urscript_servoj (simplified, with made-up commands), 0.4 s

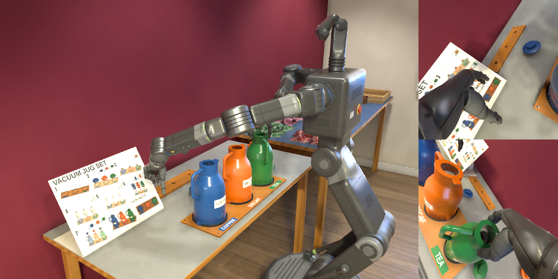R joints 90 24 -104 132 44 -75 88, 322 18 248, -1 0 -100, 87 50 -1, 67, tips 15 7 124, 24 89 126, 6 89 125, -10 43 56, -22 42 51. L joints 81 68 -109 51 145 -48 -73, 484 572 165, 0 0 -100, -86 51 0, 92, tips 15 6 125, 23 -101 125, 6 -100 125, -10 -41 66, -21 -39 59. Torso joints 363. Base. Camera -452 1506 811, 56 -76 -33, -81 -58 -2
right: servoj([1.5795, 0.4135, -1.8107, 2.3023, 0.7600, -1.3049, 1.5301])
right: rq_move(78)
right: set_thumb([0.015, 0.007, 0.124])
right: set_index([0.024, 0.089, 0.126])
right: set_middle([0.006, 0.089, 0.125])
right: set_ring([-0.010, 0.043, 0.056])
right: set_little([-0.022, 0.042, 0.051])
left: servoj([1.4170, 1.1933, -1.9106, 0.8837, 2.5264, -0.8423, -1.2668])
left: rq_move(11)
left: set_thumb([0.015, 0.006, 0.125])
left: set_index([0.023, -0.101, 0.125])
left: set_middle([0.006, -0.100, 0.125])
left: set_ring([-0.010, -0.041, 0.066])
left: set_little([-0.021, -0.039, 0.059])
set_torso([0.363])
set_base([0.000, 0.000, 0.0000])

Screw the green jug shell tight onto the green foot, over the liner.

right: servoj([1.5518, 0.1156, -1.7760, 2.1523, 0.9680, -1.8637, 2.3101])
right: rq_move(119)
right: set_thumb([0.019, 0.053, 0.113])
right: set_index([0.022, 0.065, 0.124])
right: set_middle([0.006, 0.066, 0.120])
right: set_ring([-0.010, 0.044, 0.055])
right: set_little([-0.022, 0.041, 0.051])
left: servoj([1.4182, 1.1928, -1.9122, 0.8861, 2.5250, -0.8406, -1.2641])
left: set_thumb([0.015, 0.007, 0.124])
left: set_index([0.023, -0.100, 0.126])
left: set_middle([0.006, -0.101, 0.125])
left: set_ring([-0.010, -0.041, 0.065])
left: set_little([-0.021, -0.040, 0.059])
set_base([0.000, 0.000, -0.0003])
